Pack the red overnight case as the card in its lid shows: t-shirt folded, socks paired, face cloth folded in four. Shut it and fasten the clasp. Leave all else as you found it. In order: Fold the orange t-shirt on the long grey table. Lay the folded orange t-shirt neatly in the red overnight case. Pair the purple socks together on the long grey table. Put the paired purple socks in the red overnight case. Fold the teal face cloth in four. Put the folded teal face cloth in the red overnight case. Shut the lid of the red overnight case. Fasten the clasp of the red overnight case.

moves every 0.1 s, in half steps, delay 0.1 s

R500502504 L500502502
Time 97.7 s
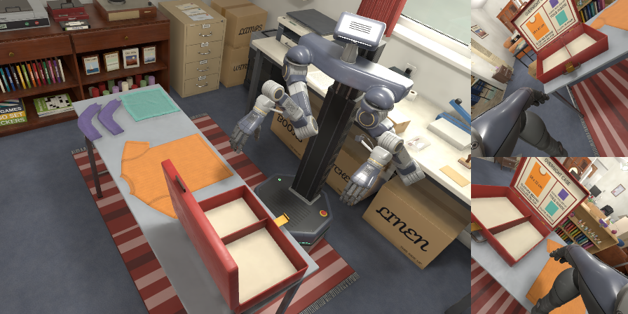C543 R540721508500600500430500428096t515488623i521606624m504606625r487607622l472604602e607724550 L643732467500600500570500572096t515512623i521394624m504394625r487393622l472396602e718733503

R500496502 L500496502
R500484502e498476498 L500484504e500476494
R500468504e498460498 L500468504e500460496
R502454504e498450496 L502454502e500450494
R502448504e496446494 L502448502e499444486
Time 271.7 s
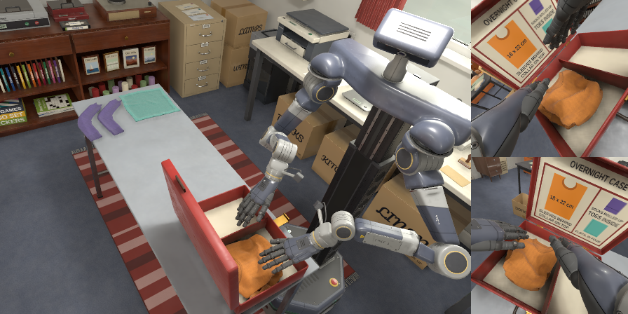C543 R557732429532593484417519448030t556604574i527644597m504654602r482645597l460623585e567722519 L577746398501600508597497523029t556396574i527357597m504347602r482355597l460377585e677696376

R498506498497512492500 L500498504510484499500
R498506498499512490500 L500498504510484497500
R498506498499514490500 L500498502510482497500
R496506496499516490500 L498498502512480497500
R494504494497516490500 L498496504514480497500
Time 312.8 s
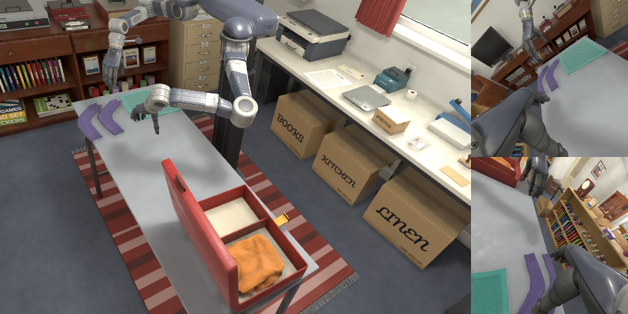C543 R383724608500600500490500400096t516488623i521606624m504606626r487607621l472602604e403675709 L434724528501600500570499429096t515512623i521398625m504394625r487393622l472397603e527679504

B504479500
B503485500
B502490500
hold
hold
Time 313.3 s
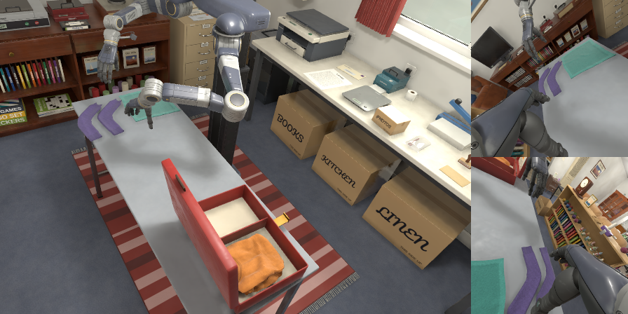C543 R377724613500600500490500400096t516488623i521606624m504606626r487607621l472602604e397675714 L429724534501600500570499429096t515512623i521398625m504394625r487393622l472397603e522679510

hold
hold
hold
hold
hold
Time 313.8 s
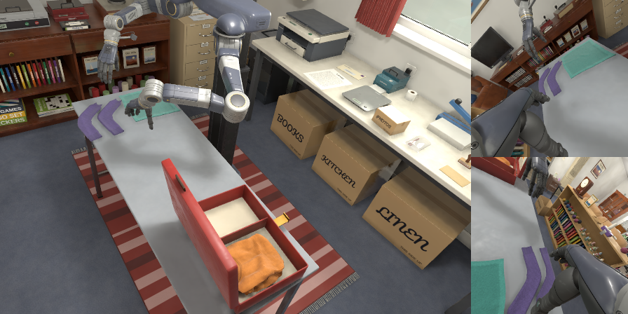C543 R377724613500600500490500400096t516488623i521606624m504606626r487607621l472602604e397675714 L429724533500600500570500429096t515512623i521398625m504394625r487393622l472397603e522679509

hold
hold
hold
hold
hold
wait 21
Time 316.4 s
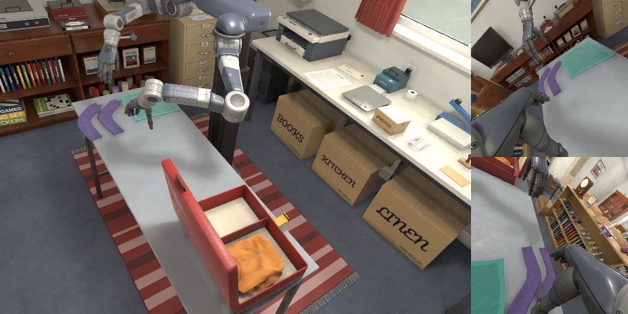C543 R377724613500600500490500400096t516488623i521606624m504606626r487607621l472602604e397675714 L429724533500600500570500429096t515512623i521396625m504394625r487393622l472397603e522679509

hold
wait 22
R502510500e498506498 L502510500e498506498
R502526500e498520498 L502526500e498520498
R502540502e498534498 L502540502e498534498
R502550502e498542500 L502550502e498542500
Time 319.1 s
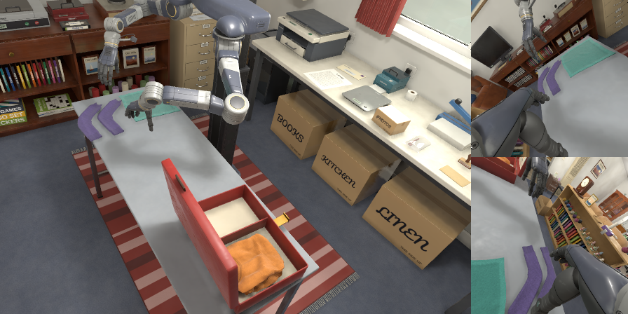C543 R377729613500600500490500400096t516488623i521606624m504606626r487607621l472602604e398680714 L429729533500600500570500429096t515512623i521396625m504394625r487393622l472397603e522684510

R502552502e498544498 L502552502e498544500
R502546500e498540498 L502546500e498542500
R502542500e498536498 L502542500e498538498
R502542502e496536498 L502540500e498536498
R502542502e496538500 L502542500e496536498
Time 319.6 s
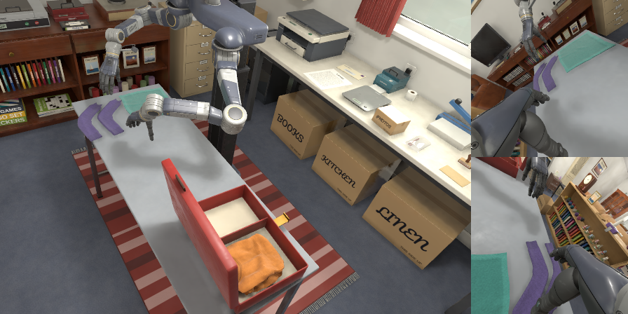C543 R378742613500600500490500400096t516488623i521606624m504606626r487607621l472602604e398692714 L429742533500600500570500429096t515512623i521396625m504394625r487393622l472397603e522696510

R502534502e496534500 L500534500e496534496
R502520500e494522500 L500520502e496522496
L502506502
hold
hold
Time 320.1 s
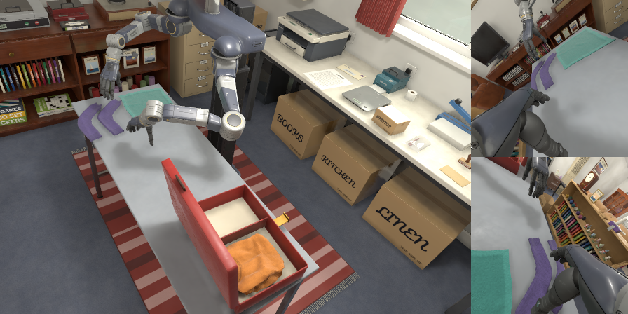C543 R378747613500600500490500400096t516488623i521606624m504606626r487607621l472602604e397697714 L429746533500600500570500429096t515512623i521396625m504394625r487393622l472397603e522702509

hold
hold
hold
R498502502i500499500 L496502504m500501500r500501500l500499500
R494502502t500501501i500498501m500498500r500498500l500502499 L489502507t500499501i499500500m500502501r500502500l500501500
R492502501 L485502509l500501500
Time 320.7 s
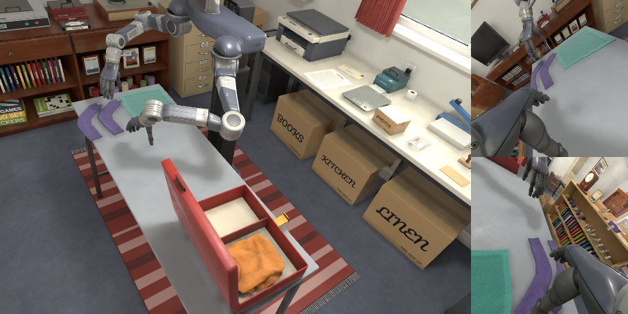C543 R377747613500600500490500400096t515488623i521605624m504606626r487606621l472602604e397697714 L428747534501600500570500429096t515512623i521396625m504395625r487394622l472397603e520702509

R492502499t500502501i500498501m500497500r500497500l499500500 L483502511t500497501i500501500m500502500r500502500l500501501
R490502501498502500500t500505501i500496501m500500499 L481502511500502502500l500502502
R490502501t499503501m500498500r500497500l500498501 L477504512502502502500t500497501i500502501m500503500r500503500l500502501
R488504501t499505501 L473504514t500495501i500503501m500501500
R486504501500502502500t500509502i500496501m500496500r500496500l500498501 L471502516t500496500i500504500m500504500r500504500l500501501
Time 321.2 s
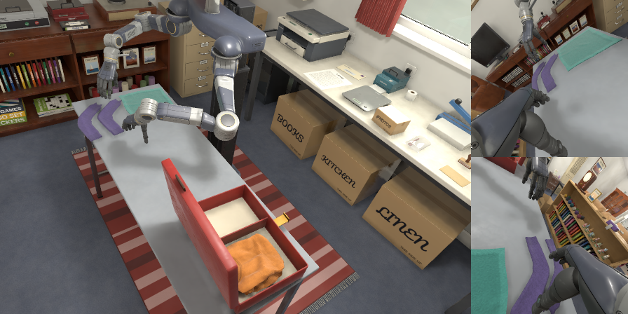C543 R374747613500600499490499401094t515493624i521601626m504603625r487602621l472601604e397698713 L422747537500600501569501428094t515508624i521398625m504398625r488398622l473402605e514703509

R484504501t500501500i500499500m501500500 L467504516500502502500t500496501i500503501m500501500
R484506501498502500500t500503501i500497501m500499500r500496500l500496502 L464506519t499499500i500501500m500503500r500503500l500501500e458492497
R482508501498502500500t500497499i500499499m500497500r500497500l500502499 L460508523502502502500t500498500m500501500r500504500l500502501e454492499
R478508502498502502500t500500499i500497499m500495500r500494500l500498501 L456508523502504502500t500493501i500503500m500502500r500505500l500503501
R478508502498502502500m500495500r500496500 L452508525t500497499i500502499m500505500r500505500l500501501
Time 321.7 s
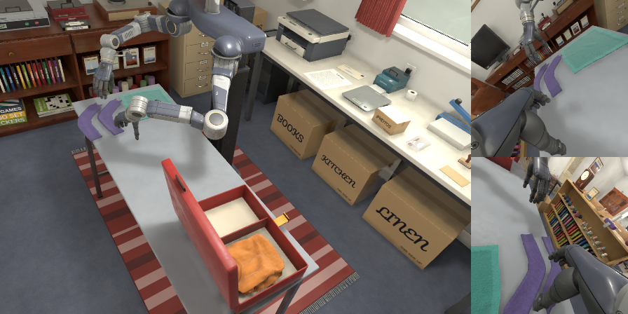C543 R368748613500600498487498401086t515497625i521596626m504599625r487596621l472600605e397699712 L411748542499600502568502426085t515502625i521402626m504401625r488403622l472403606e503702509

R478510500498504500500t500505499i500496500m500495500r500494500l501494503 L448510526500502502500t500498499i500506499m500509500r500505500l500501501
R478512500498504500500t500504500i500494500m500495500l501494503 L446512526502502502500t500500499i500502499m500505500r500505500l500504502
R478514500498502500500t500508500m500492500r500494500l501493503 L446514526502502502500t500496500i500504500m500505500r500505500
R478514500498502500500t500505500i500495500m500495500r500495500l500497501 L446516528502504502500t500495500i500506500m500505500r500505500l500505502e443496516
R478516500498504502500t500508500i500495500m500495500r500494500l500497501 L446516528t500495500r500505500l500505501e443494518
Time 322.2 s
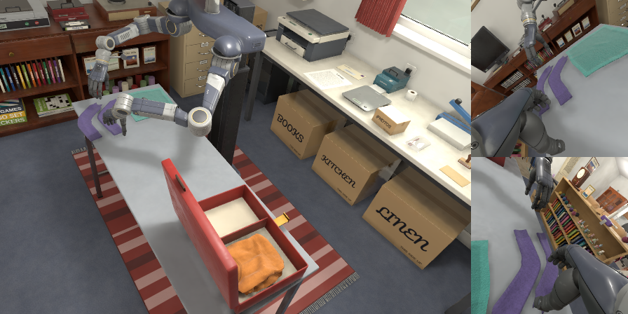C543 R361751612500600496485496401071t515504625i521590625m504590625r487588621l473591609e396702711 L395751549498600503566504425072t515497624i521409625m504410625r488411622l472408608e487703513

R480518501t500504500i500495500m500495500l500495501 L448516526502502502500t500496500i500505500m500505500r500505500l500505501e444498522
R480518501498502502500t500504500i500495500m500495500r500495500l500497500 L448516524502502504500t500495500i500505500m500505500r500505500l500505500e446500524
R482516501498502500500t500504500i500495500m500495500r500496500l499499499 L450518524i500505500m500505500r500505500l500505500
R484516501498502500500t500504500i500495500m500495500r500495500l499497499 L454518523500502502500t500496500i500505500m500505500r500505500l500504500
R486518501t500504500i500495500m500495500r500496500l499497498e494500494 L458520521t500496500i500505500m500505500r500505500l500504500
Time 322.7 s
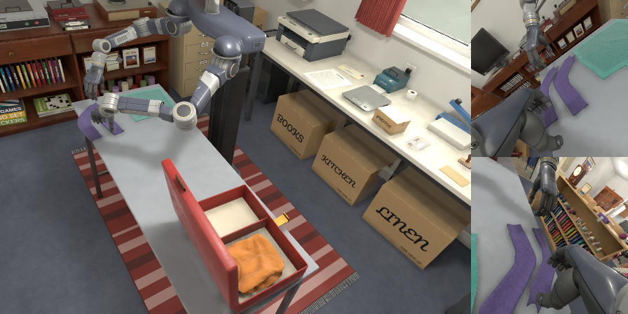C543 R355756613499600494482494402057t515511624i521582625m504583625r487581621l473583611e396704709 L381756556497600504564505423058t515491624i521417625m504417625r488419622l472417609e473703520

R488522499t500504500i500495500m500495500r500495500l499496498 L462522519500502502500t500495500i500505500m500505500r500505500l500505500
R488526499t500504500i500495500m500495500l500500499 L467524518i500505500m500505500l500504500
R492528499t500504500i500496500m500495500r500497500l500497500 L471526514t500496500i500505500m500505500r500503500l500504500
R494526500t500504500i500497500 L473528512t500496500l500502500
R494526500t500504500i500497500m500497500r500498500l500496500 L477526512t500496500i500503500m500503500r500503500l500502500
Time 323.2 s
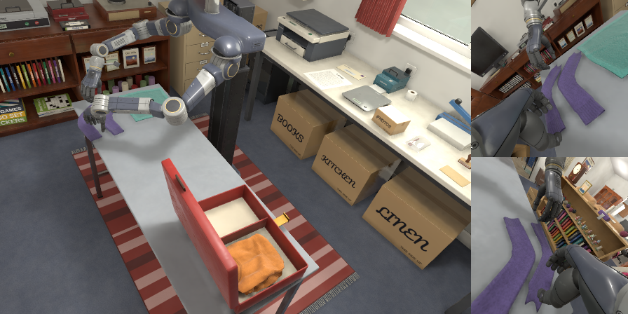C543 R352763612499600494482494402044t515516624i521575625m504575625r488576621l473578609e396707706 L371763561496600504563506423045t515485624i521425625m504425625r488424622l472423609e463705528

R494524500t500501500i500499500m500499500 L481524511t500495500
R496520500t500505499i500497499m500498499r500498500l500498500 L483522509t500498500r500502500l500502500
R498518500t500503500i500499500m500498500 L485518507t500492499i500505499m500503499
R498516500t500504500i500498500 L490516505t500498500i500501500m500501500
R500510500t500509499i500495500m500497500 L496510504t500492499i500504500m500503500
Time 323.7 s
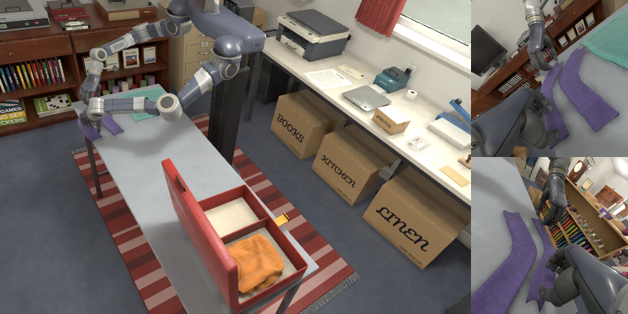C543 R350768612499600494482494402036t515521624i521572625m504572625r488573621l472575609e397710705 L366768563496600504563506423034t515477624i520429625m505428625r488427622l472425609e457706534

Rt500502500i500499500m500499500 Lt500501500i501499500m499500500
Rt500498500i500501500m500501500 L502500498
Li500498500
Ri500502500
hold
hold
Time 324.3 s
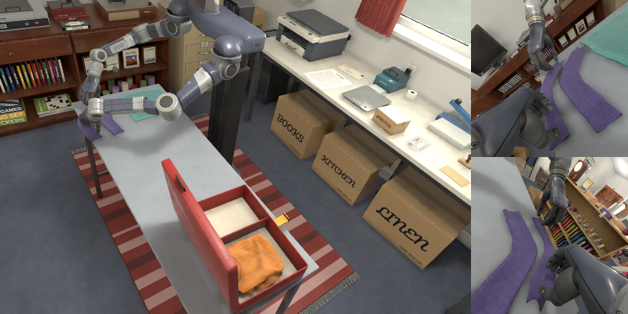C543 R350768612499600494482494402036t515521624i521572625m504573625r488573621l472575609e397710705 L365768563496600504563506423035t515478624i521428625m504428625r488427622l472425609e457706535

R502500498 L502500498
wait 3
R502502498 L502502500
R500506498 L500506500
R500512496 L500512500
R500514496e494498494 L500516500
R500518496e496498494 L498518500
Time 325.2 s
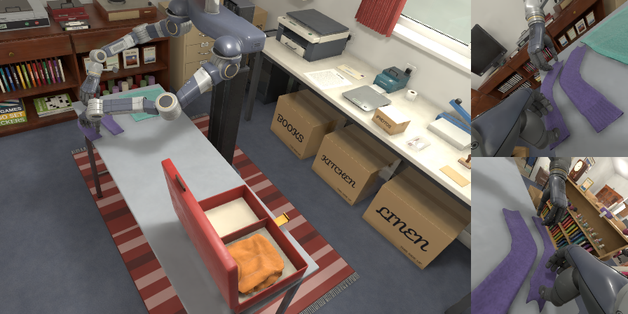C543 R350770612499600494482494402036t515521624i521572625m504573625r488573621l472575609e396711703 L365770563496600504563506423035t515478624i521428625m504428625r488427622l472425609e456707536

R498520498e498502494 L500518500
R500520498 L502518500
R502516500 L502518500
R502512500 L502514500
R502508500 L502508500
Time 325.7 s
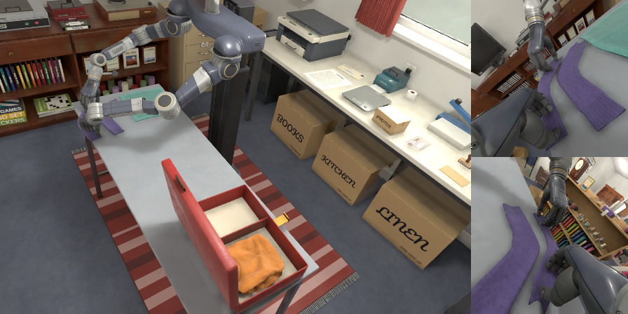C543 R349774611499600494482494402036t515521624i521572625m504573625r488573621l472575609e397713702 L364775563496600504563506423035t515478624i521428625m504428625r488427622l472425609e455708539

L504508500
hold
Lt500501501
hold
Rt500500501
Rt500501500r500495500l500495500 L502508500t500499500r500505500l500505500
R502508496t500506500i500497500m500498500r500494500 L500508500t501493499i500503500m500501500r500506500l500506500
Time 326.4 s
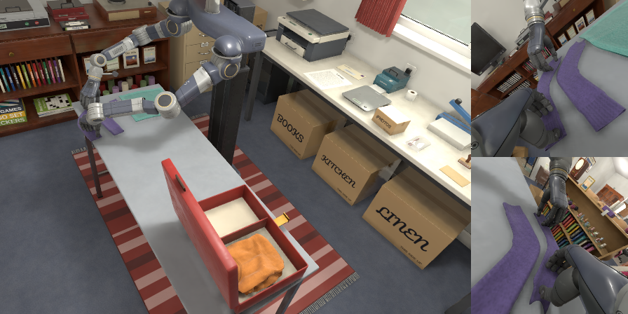C543 R349774611499600494482494402036t515522624i521572625m504573625r488573621l472575609e396713702 L364774563496600504563506423035t515478624i521428625m504428625r488427622l472425609e455708539

R502508494t501512498i500494499m500496499l500495500 L500508502t501488497i500506499m501503499
R500508494t501515497i500493499 L500508504t501485497i500507499m501504499
R500506494t501513497i500494499m500496499r500497500l500497500 L500506504i500506499m500504500r500502500l500502500
R502504494i500495499m500496499r500497500l500497500 L500504504t501493499m500503500
R502502496m500496500r500497500l500497500 L500502504t500496499i500503499m500503500r500503500l500503500
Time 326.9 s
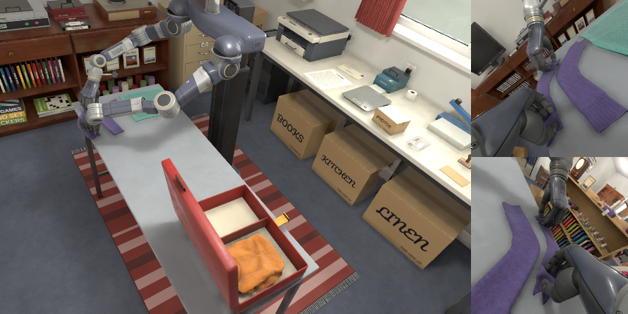C543 R349775610499600494482494402015t516536621i521565624m504568624r488566621l472568609e396713701 L364775564496600504563506423015t516464621i521435624m504432624r488433622l472432609e454708540

R502502496t500503500i500497500m500497500r500497500l500497500 L500502504t500496500i500503500m500503500r500504500l500503500
R500500494i500497500m500497500r500497500 L500502504i500503500m500503500l500503500
Rt500503500l500498500 L500502502i500503500r500503500l501503500
R500502496t500503499i500497499m500497500r500497500l500497500 L500502502t500497499i500503500m500503500r500503500l501503500
R500502494t500503499i500497500 L500502504t500497499i500503500l500503500
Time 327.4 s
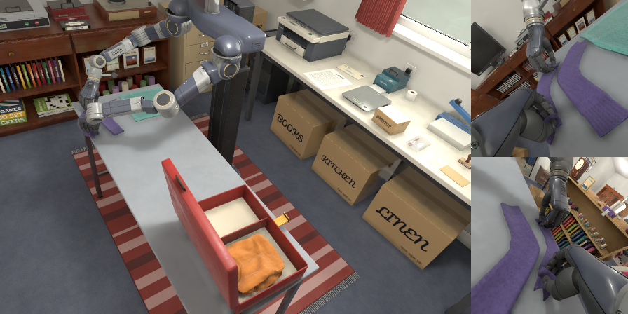C543 R349775609499600494482494402006t516540621i521560624m505563624r488562621l472564609e395713700 L363775565496600504563506423007t516460621i521439624m504437624r488438622l472436609e453708541

R502500494m500498500r500497500l500497500 L500502504t500496499i500503500m500503500r500502500
R502500494t500502500m500499500 L500502504r500502500l500502500
R500502494t500503500i500498500m500498500r500498500l500498500 L500502504t500496499i500502499m500502500r500502500l500502500
R500502496i500497499 L500502504i500503499r500502500l500502500
R502502496t500503499m500498500r500498500l501498500 L500502502m500501500r500502500l500502500
